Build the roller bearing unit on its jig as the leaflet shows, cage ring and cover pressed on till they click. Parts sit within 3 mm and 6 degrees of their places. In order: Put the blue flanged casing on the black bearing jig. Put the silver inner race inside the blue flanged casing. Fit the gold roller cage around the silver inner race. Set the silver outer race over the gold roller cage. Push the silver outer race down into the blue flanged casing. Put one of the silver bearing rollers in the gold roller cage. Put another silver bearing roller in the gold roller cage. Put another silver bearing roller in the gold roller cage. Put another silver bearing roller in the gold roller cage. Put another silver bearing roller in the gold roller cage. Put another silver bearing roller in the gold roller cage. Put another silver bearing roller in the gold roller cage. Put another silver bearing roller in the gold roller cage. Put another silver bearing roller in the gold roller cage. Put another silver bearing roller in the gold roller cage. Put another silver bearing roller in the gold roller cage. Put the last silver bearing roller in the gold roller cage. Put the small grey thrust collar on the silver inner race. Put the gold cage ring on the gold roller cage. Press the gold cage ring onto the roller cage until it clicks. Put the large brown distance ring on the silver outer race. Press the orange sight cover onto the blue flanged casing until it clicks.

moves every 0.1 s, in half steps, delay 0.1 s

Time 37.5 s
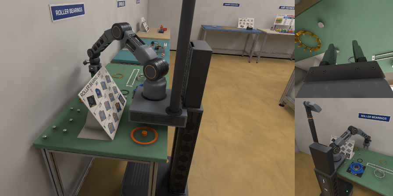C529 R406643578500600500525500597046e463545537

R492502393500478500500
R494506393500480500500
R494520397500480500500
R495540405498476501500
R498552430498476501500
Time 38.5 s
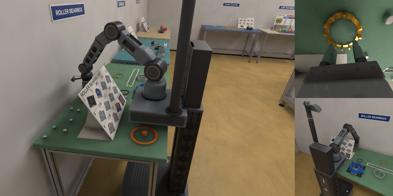C529 R403657543500600500491500600046e456545523

R500500500500500500500
hold
R500500500
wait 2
R491508499
R485514500
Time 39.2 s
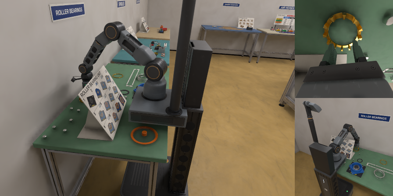C529 R403658543500600500491500600046e456546523

R478522500
R478522500500500500506
R487522499
R494516500500500500520
R498508501
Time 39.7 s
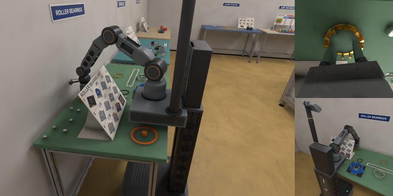C529 R399663542500600500491500600046e452551523

hold
hold
hold
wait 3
R500482500
R502458506500502500500
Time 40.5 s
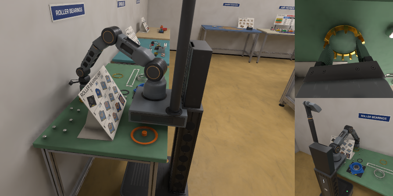C529 R398663542500600500491500600063e452551523

R504432522500504500500
R510418541500504500500
R516428567500504500500
R521448586500504500500
R524472600500504500500
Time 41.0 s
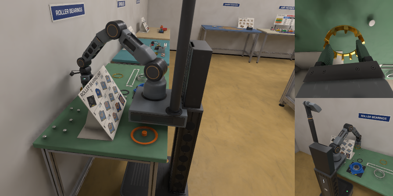C529 R401646553500600500494500600063e460542528

R530486604500506500500
R549496592500506500500
R570498578500506500500
R590498559500506500500
R598498541
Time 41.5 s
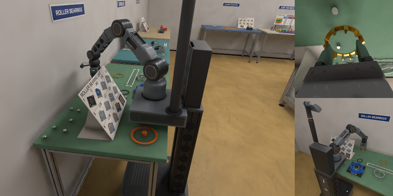C529 R415644577500600500500500600063e468541538

R604498523502504499500
R608498513502504499500
R611498503500504500500
R611498497499504498500
R611498493499504498500
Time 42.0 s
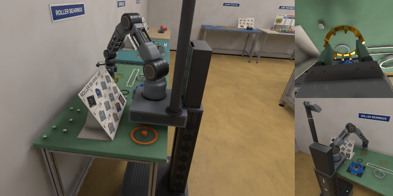C529 R443644582499600500503500600063e483531539

R610498489
R611498486500504500500
R610498484
R610498484
R608498485499502498500
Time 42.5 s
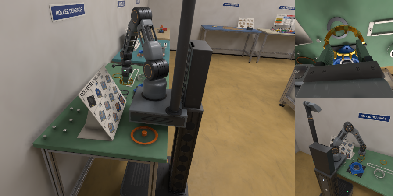C529 R475644578499600500506500600063e497524537

R608500485499504498500
R608504485
R602508486502504499500
R592512487
R567514491499504498500
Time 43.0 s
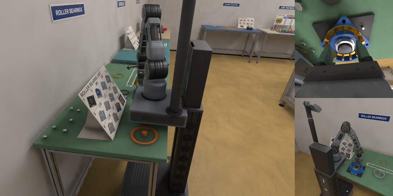C529 R500645574499600500509500600063e509521536

R539512495
R516510498499502498500
R506506498
hold
hold
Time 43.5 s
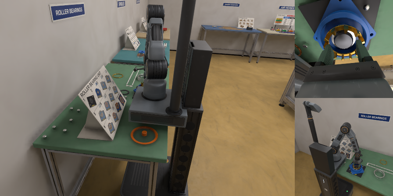C529 R508648573500600500511500599063e512522538

hold
hold
hold
R500508500500502500500
R499518498500504500500
R497522499
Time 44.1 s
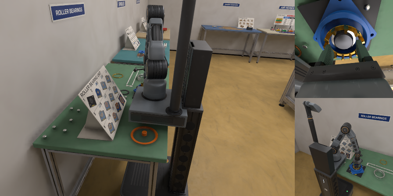C529 R508650573500600500512500599063e511523540

R497518499
R500518500
R502520499
R502520499
R499516498
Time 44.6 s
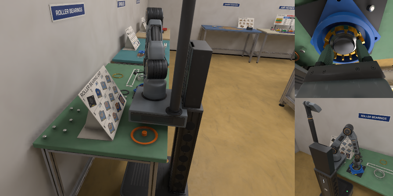C529 R508656573500600500513500599063e511526545

R499510498
hold
hold
R500500500500500500495
hold
hold
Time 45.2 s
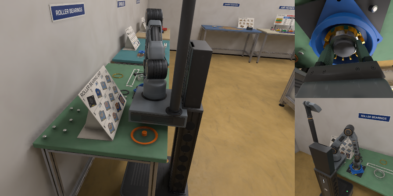C529 R507657573500600500512500599061e510527546

hold
R500496500
R500480500
R500464506
R500456539
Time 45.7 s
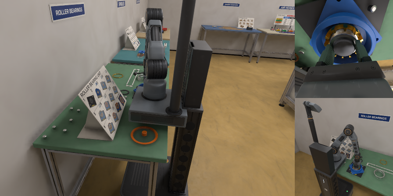C529 R507654573500600500513500599058e511525544

R500460577500500500518
R501478601
R500490608
R500496610
R501498611
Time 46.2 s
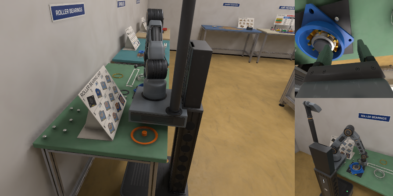C529 R508648598500600500513500599076e512529550

R501500611
R500502610
R500506610503500501500
R500510610
R502516609
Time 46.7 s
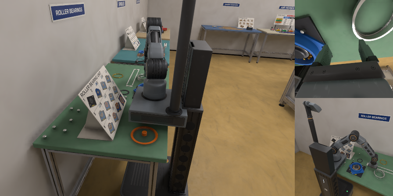C529 R508648628500600500513500599076e512544564

R501524601
R500532577
R500534549
R501526523
R499516509
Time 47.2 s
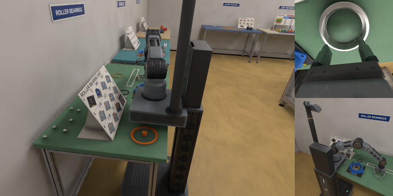C529 R508655645500600500513500599076e512561574

hold
hold
hold
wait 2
R489506500
R479514502500498500500
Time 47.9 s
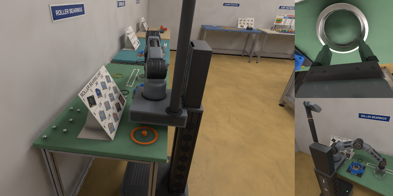C529 R507657646500600500513500599076e511562574

R471520503
R474524504498498501504
R484522502
R494518500500500500517
R500510500
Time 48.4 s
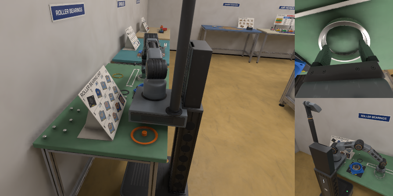C529 R502662646500600500511500599085e509567576

hold
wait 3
R501484497
R502464493
R504436477
R505422453
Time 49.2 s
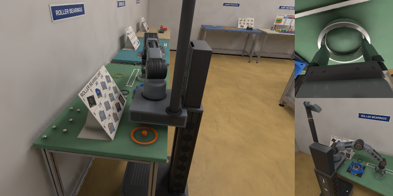C529 R503656644500600500511500599089e509561573

R506428429
R506444412
R506462401
R506472396
R507482394
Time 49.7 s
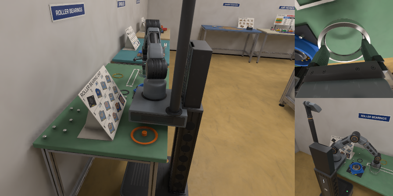C529 R504644621500600500511500599089e510538559

R509488393
R509494393
R509496393
R509496393
R508498396
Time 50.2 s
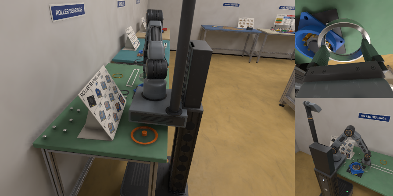C529 R506643596500600501511499599089e512525544

R507500403
R507502413
R505502438
R502502462
R500502485
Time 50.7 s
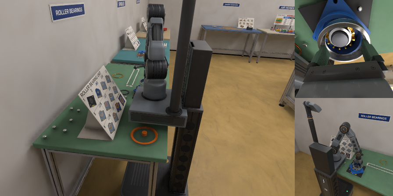C529 R508645574500600500511500599089e512520535

R502502493
hold
hold
hold
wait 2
R496504501499500496500
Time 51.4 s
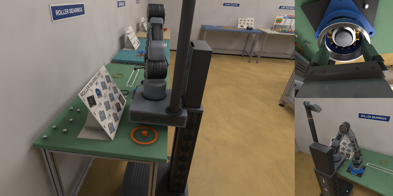C529 R508646573500600500511500599089e512520535

R494512500498500494500
R494518500
R497522499499500498500
R500526500
R497538499
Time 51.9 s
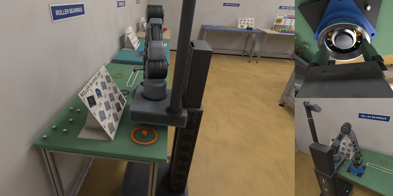C529 R507649573502600499511501599089e511523540

R495542498
R495540498
R495536498
hold
hold
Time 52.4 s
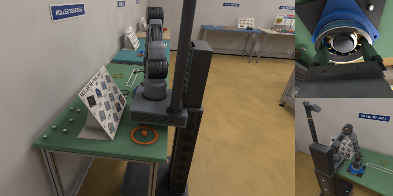C529 R508653573501600499511501599087e511525543

R497516499
R499504498
R499492498
R501480497
R501468497
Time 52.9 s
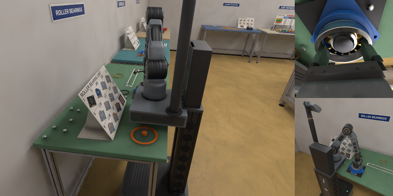C529 R508652573502600498511501599087e511524542

R500458500
R501460502
R501466502
R500476500
R500482500
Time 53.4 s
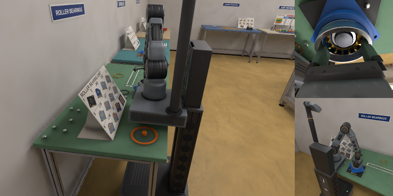C529 R508646573503600499511501599087e511521536

hold
hold
hold
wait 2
R499492498
R499496498
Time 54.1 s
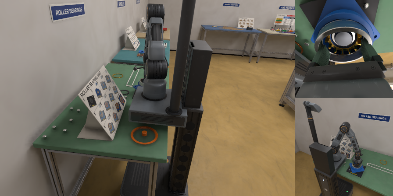C529 R508645573503600499511501599087e511521536

R499500498
R500500500
R500500500
R500500500
R501500497
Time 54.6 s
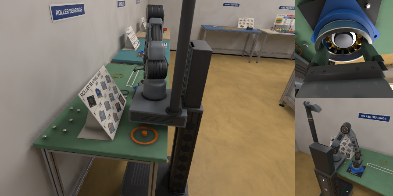C529 R508648573503600499511501599089e511522539

R501498497
R501498497
R500500500
R500500500
R500500500
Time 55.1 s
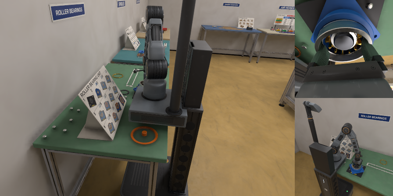C529 R508651573503600499511501599089e511523541

R499500498
R500500500
R500500500
R502502499
hold
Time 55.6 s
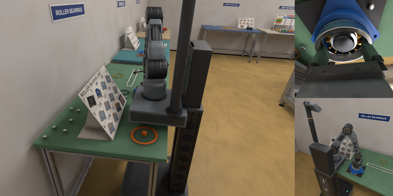C529 R508652573503600499511501599089e510524543

R501504497
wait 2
R502504499500500500490
R502504499500500500490
R502504499500500500490
hold
R501504497500500500490
R499502498500500500495
R499500498
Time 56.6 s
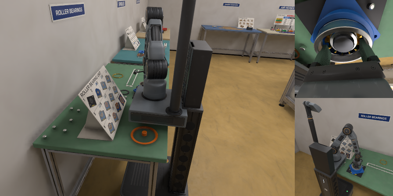C529 R508653573503600499511501599079e510525543

hold
hold
hold
R500492500501500502460
R500478500501496502460
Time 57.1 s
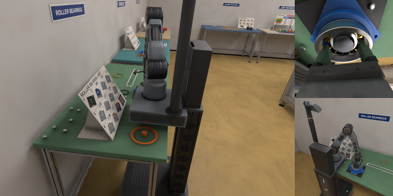C529 R508652573502600499511501599066e511524543

R496464500501494502460
R490458497501492502460
R479466495501490502460
R465480492501490502461
R454494492501492502500
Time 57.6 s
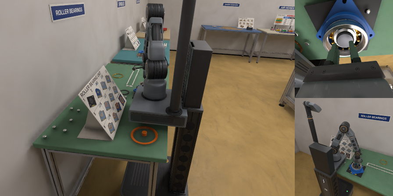C529 R504644572501600500504500600021e510520534

R450500492501492502500
R456502492501492502500
R467502494
R479502495500496500500
R488502498
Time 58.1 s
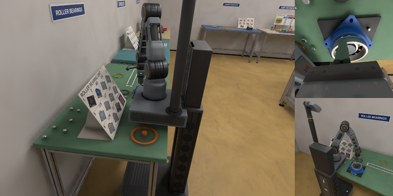C529 R494644570500600500498500600000e505520533

R494500500
hold
R500500500
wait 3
R500502500
R500506500
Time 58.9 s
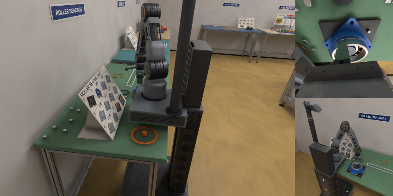C529 R493645570500600500498500600000e505520533

R500510500
R500512500
R500512500
R500510500
R500514500
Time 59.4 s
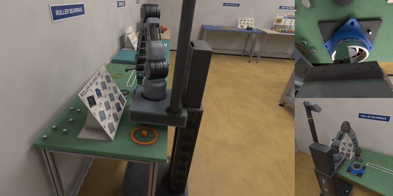C529 R493647570500600500498500600000e504521535

R500520500
R500524500498500501500
R500526500
R501528502
R501516502
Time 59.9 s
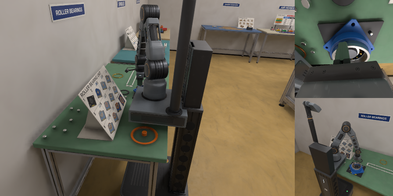C529 R493650570500600500498500600000e503523539

R502506499
R500504500
hold
hold
hold
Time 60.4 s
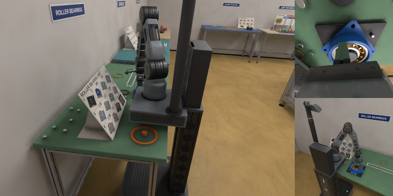C529 R493652570500600500498500600000e503524540

hold
R499478498500498500534
R497454499501494497500
R493426494500490496500
R488406492500488496500
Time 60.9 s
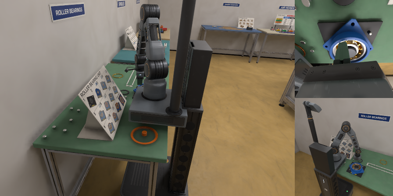C529 R492643570501600500494500600000e505519531

R479394485500486496500
R472394479500486496500
R461400472500486494500
R451404468500486494500
R441412461500486494500
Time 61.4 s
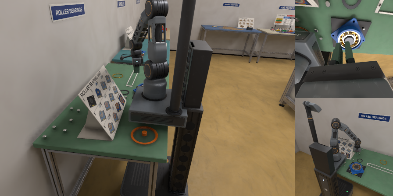C529 R482613563507600502480499598025e513513506

R437418454500486496500
R430426448499486496500
R425434446499486496500
R420440445500486496500
R420442444500488496500
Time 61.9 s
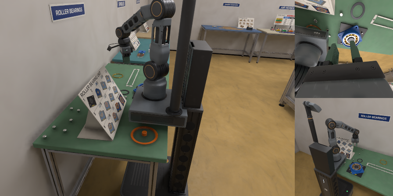C529 R466597550511599504469499595034e519513499

R419444442499488496500
R416448441499488496500
R416452439500488496500
R414456439501488497500
R413464438501488497500
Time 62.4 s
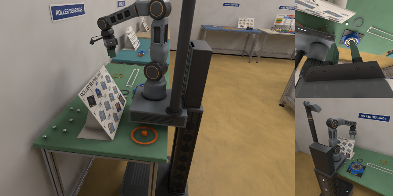C529 R444583535514599507459499591034e513512502

R410474435500486496500
R407488434502484495500
R407502434502484495500
R413526438502482495500
R419548442502480495500
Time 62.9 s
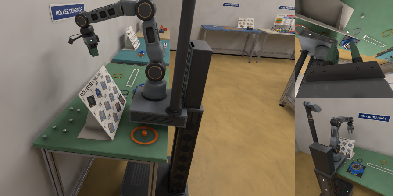C529 R421581518517598512446499584034e494516504

R429572451502482495500
R441588459502484495500
R453600467503484497500
R460606471503484497500
R466610475503484497500
